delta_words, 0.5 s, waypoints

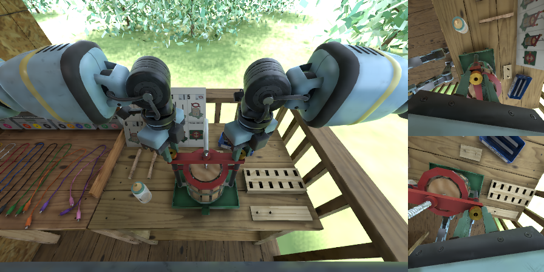R 104 338 234, 0 100 1, 90 0 43, 27. L -92 337 236, 1 100 -1, 42 1 91, 26. Base. Head 0 48. Camera 587, 0 75 67, 100 0 0

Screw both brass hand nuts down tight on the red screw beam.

R left 1 away 1 tipnear 1 cw 69 close 27 L away 1 tipaway 1 cw 69 close 26 B500500500
